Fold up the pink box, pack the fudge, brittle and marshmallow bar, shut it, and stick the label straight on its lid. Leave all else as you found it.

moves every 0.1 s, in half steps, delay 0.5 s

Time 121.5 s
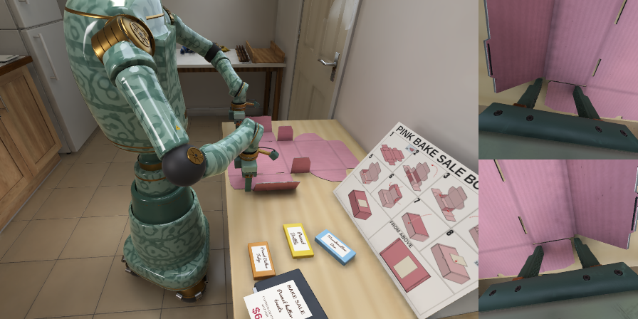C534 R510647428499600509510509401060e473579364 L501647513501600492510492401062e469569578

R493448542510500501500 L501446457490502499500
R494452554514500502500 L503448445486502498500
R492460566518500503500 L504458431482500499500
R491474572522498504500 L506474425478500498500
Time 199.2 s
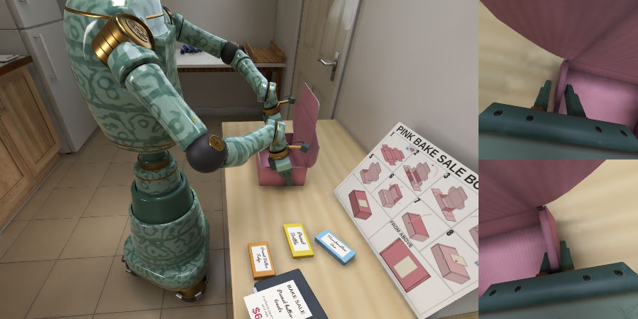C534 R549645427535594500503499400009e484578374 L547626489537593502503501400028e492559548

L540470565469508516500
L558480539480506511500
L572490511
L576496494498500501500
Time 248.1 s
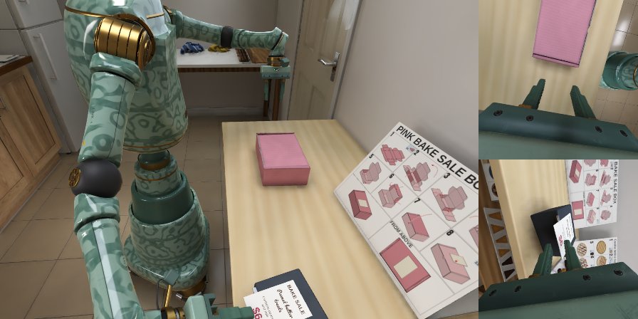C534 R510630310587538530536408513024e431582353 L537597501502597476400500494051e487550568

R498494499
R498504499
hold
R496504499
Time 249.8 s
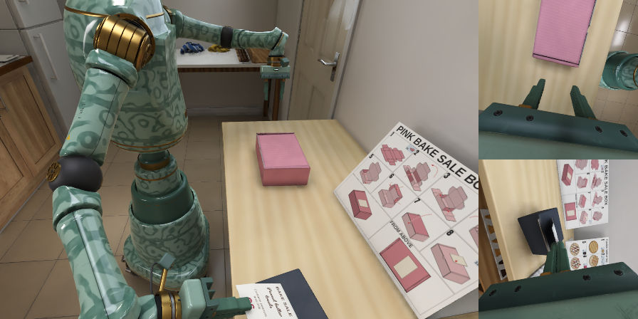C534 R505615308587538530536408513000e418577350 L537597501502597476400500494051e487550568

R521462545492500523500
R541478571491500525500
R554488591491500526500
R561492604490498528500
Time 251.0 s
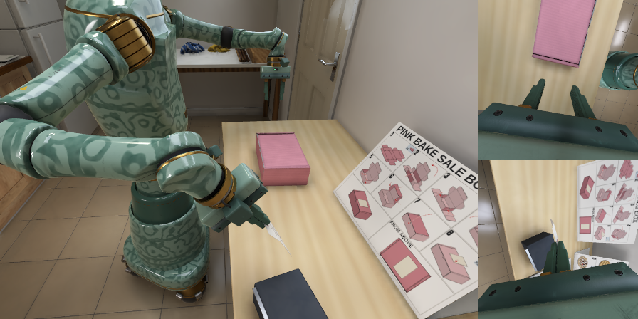C534 R518592341556581519576441527000e419542334 L537597501502597476400500494051e487550568

R539502623505514483500
R532504625506516477500
R530504626506516477500
R530504626506516477500
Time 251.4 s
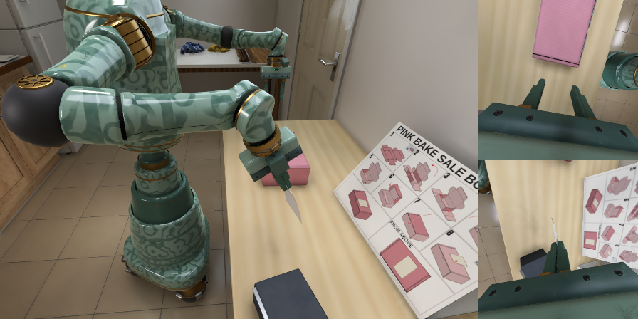C534 R531590366540591513586458529000e446531332 L537597501502597476400500494051e487550568

R528506626506514477500e614492568
R524506627507516475500
R518508625505516472500
R503514619506510464500
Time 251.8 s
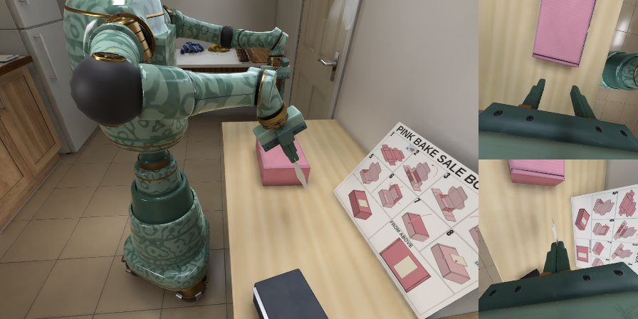C534 R540591393550586509584449519000e467526339 L537597501502597476400500494051e487549568

R488518613504506454500
R473520607505504445500
R463520598505502445500e531614606
R471510561504500464500e511574567
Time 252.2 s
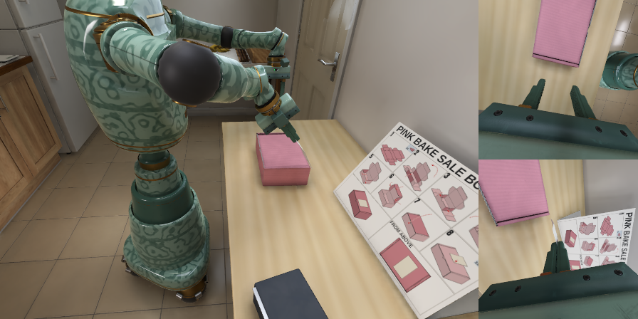C534 R545593421566575505575434508000e492528357 L537597501502597476400500494051e487550568

R489502518
hold
hold
hold
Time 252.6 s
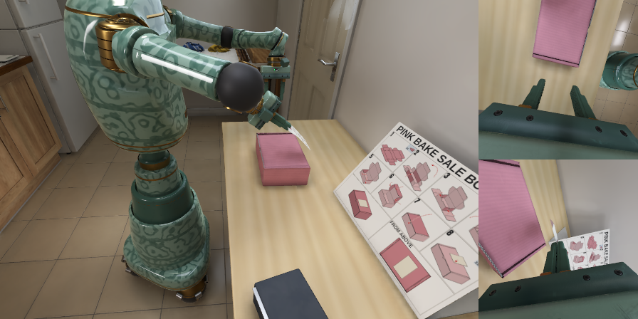C534 R542598446588548504548412503000e505548381 L537597501502597476400500494051e487550568

hold
hold
R501500498
R501500498
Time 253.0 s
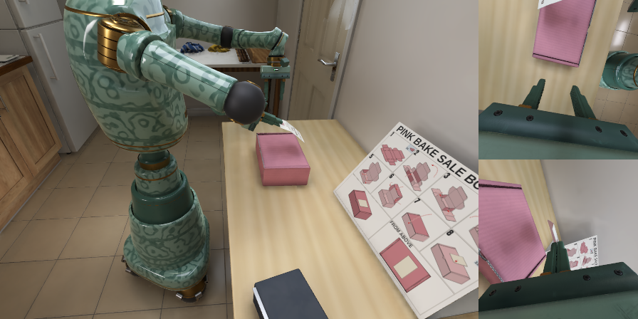C534 R539599451592538505538408502000e505552384 L537597501502597476400500494051e487549568

hold
hold
R487520501 L513498445
R477542502502500499500 L526496391
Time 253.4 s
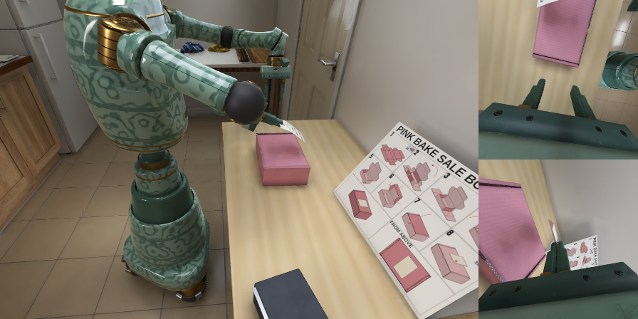C534 R540599451592538505538408502000e505551384 L537597501502597476400500494051e487550568

R482552499 L529494369501500498500
R490550499e496524514 L529494369
R493542502 L528494373499498496500
R496534501 L527498379
R492530498 L520510398499500496500
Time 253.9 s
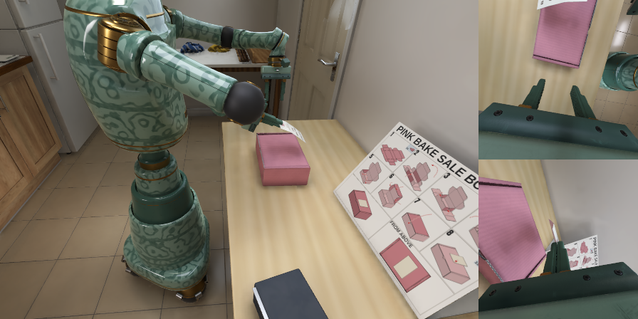C534 R538602452592538505538408502000e503555384 L539597493501597476400500494051e492549558

R488532499 L513528423
R489532501 L506558456
R489534501 L501582480
R491532502e496514514 L496594491
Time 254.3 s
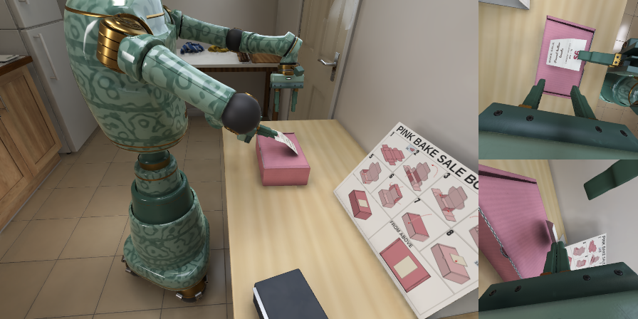C534 R536613452593537505537407502000e502560387 L546596462502597476400501493051e498547530

R492530500 L495594496
R494518498 L496574501
R498506499500500500514 L496550499
L498536499
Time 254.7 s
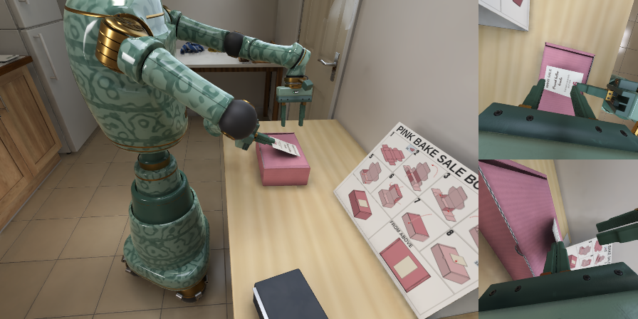C534 R534620451593537505537407502000e500565388 L548605451503597476400502494051e496551516

L500530500
L500518500
hold
hold
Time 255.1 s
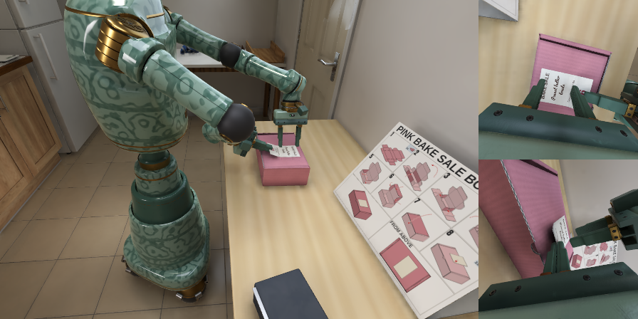C534 R533625451593537505537407502001e500567390 L547623450504597476400502494051e492558511

R482498499
R466492497
R464478494
R474464491499500502540e495496480 L498506499
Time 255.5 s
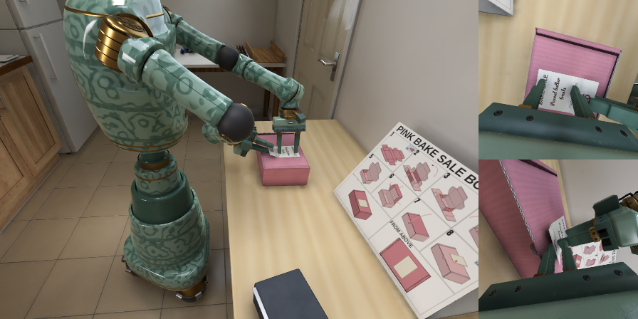C534 R533625451593537505537407502014e500567390 L547627450505597476400503494051e491559510

R489462472500500508540e506470464 L496496501
R506464446498500516540e509440442 L490486499
R521464415497500526510e505402414 L476486498
R527464393497500532500e480386385 L461492498
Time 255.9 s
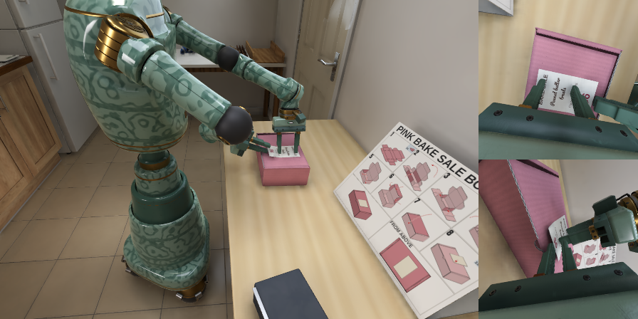C534 R528623451593537505537407502014e498569388 L547627450505597476400503494051e491559510

R530462384497500534500e441398368 L461502500
R532460382496498536500e417404378 L467508499
R530460382496498536500e404414395 L482514499
R527462393497500532500e406442420 L494518500
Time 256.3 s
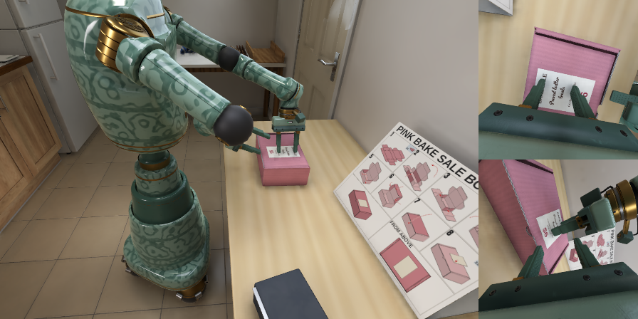C534 R527615442589546505546411503060e499556375 L546626450504597476400503494051e492560514

R515474436501500519500e437474456 L498512499
R505492481500500506500 L498504501
R502500499 L498476501
L499446504502498501509
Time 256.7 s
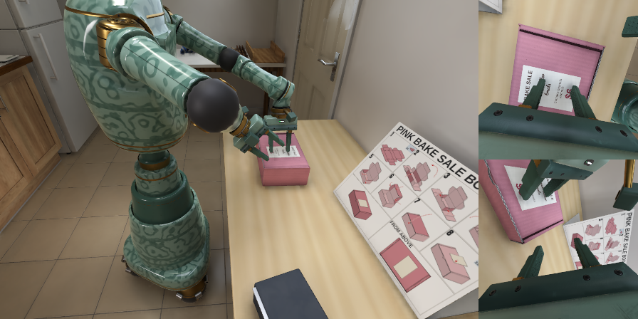C534 R534606413571571504571429505060e482534348 L538627450505597476400503494051e491563520

L496432515502496501500
L491436535503492503500
L487448565507482504500e515468566
L483458593511474505500
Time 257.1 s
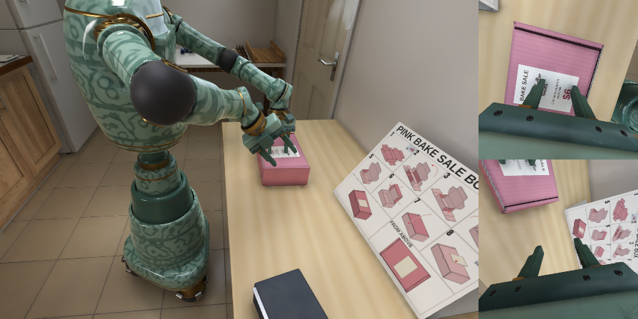C534 R536603405564577504576436504060e475531343 L538627450504597476400503494051e492563521

L478460610514470508500
L475458615514470510500
L474458617514470508500
L474460617516468509500
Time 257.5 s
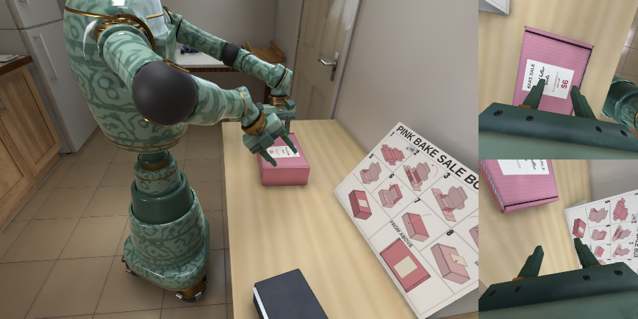C534 R536603405564576504576436504060e475531343 L537613455505597478401503488051e495556531

L476458618516468511500
L476460610514470510500
L484476568509482506500
L494492523503494503500
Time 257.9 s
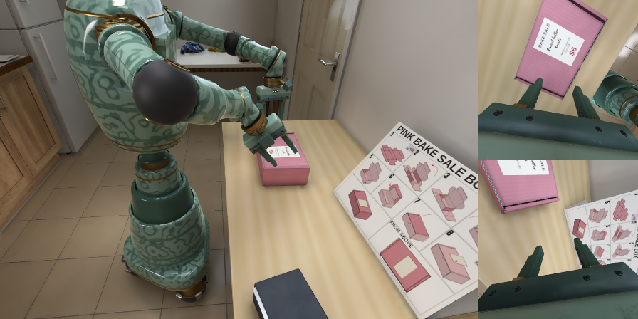C534 R536603405564576504576436505060e475531343 L532605479505599488406500466060e494548552

hold
hold
hold
hold
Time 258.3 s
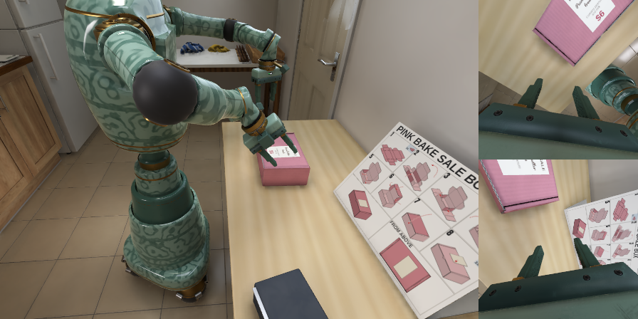C534 R536603405564576504576436505060e475531343 L527596503501600499416500446060e490539567

hold
hold
hold
hold
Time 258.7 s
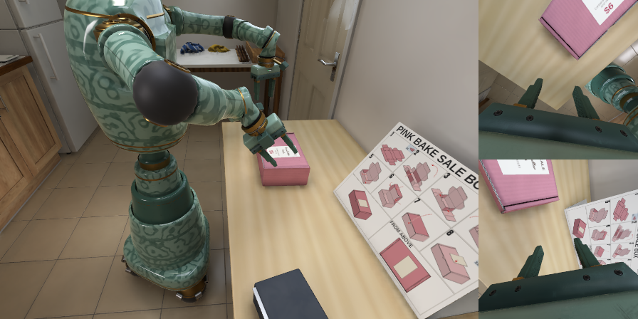C534 R536603405564577504576436505060e475531343 L527596504500600500416500445060e490539567

hold
hold
hold
hold
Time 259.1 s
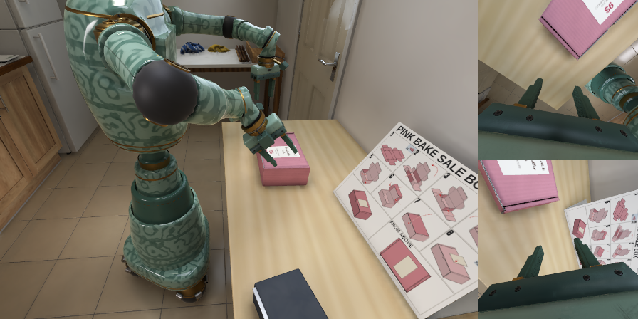C534 R536603405564576504576436505060e475531343 L527596504500600500416500445060e490539567

hold
hold
hold
hold
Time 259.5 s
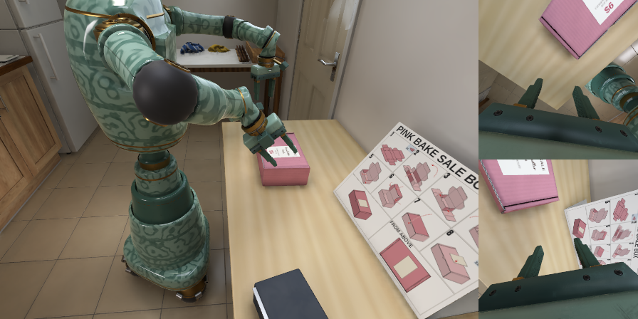C534 R536603405564576504576436505060e475531343 L527596504500600500416500445060e490539567

done
